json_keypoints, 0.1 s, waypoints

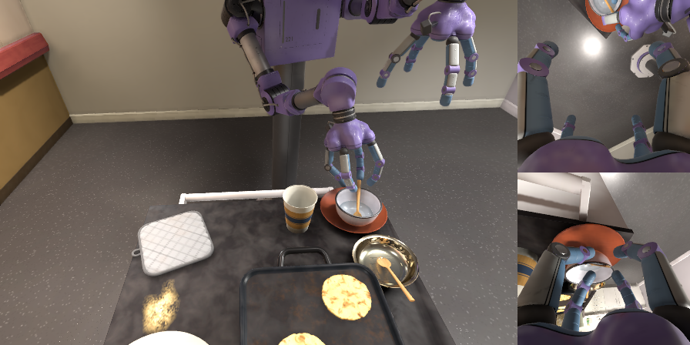R 756 -149 84, 40 12 -91, 68 63 38, 53, tips 0 -36 180, 38 0 179, 0 37 179, -37 0 179. L 738 16 348, 0 0 -100, -37 -93 0, 195, tips 0 110 179, 110 0 179, 0 -110 179, -110 0 179. Camera 1292 -652 644, -74 28 -61, 36 93 -2
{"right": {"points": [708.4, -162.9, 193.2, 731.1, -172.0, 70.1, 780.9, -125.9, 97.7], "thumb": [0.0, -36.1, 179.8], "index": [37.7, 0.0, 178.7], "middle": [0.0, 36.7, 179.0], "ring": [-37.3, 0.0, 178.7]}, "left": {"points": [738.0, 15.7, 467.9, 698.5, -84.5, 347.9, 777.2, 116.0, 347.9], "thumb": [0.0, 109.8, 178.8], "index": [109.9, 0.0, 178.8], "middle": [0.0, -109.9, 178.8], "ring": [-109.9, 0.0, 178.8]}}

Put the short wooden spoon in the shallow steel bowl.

{"right": {"points": [708.4, -163.0, 193.2, 735.8, -167.8, 72.7, 776.2, -130.4, 95.1], "thumb": [0.0, -27.1, 180.7], "index": [37.3, 0.0, 178.8], "middle": [0.0, 31.3, 179.6], "ring": [-37.6, 0.0, 178.8]}, "left": {"points": [738.0, 15.6, 468.0, 698.5, -84.6, 348.0, 777.2, 115.9, 348.0]}}
